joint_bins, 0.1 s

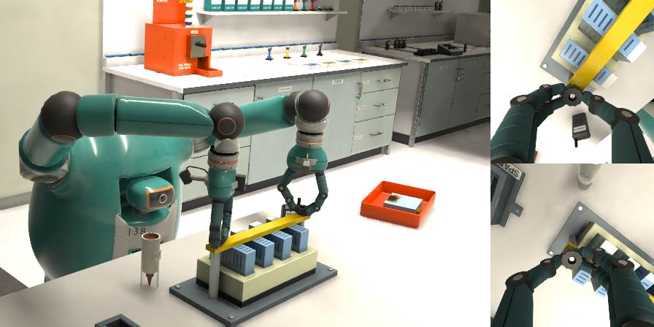R joints 128 52 -99 78 -58 90 101, 514 -130 150, 0 0 -100, -61 79 0, 22, tips 0 -22 145, 12 18 146, -12 17 146. L joints 114 53 -75 79 -72 102 -93, 511 142 150, 0 0 -100, -84 -55 0, 22, tips 0 22 144, 12 -17 146, -12 -17 146. Torso joints 472. Base. Camera 1349 -989 676, -64 71 -30, 72 69 7

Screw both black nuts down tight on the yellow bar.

128 129 128 129 128 128 127 14 128 118 135 128 136 133 128 134 132 128 129 128 129 128 129 130 14 128 138 136 128 121 132 128 120 133 128 128 128 128
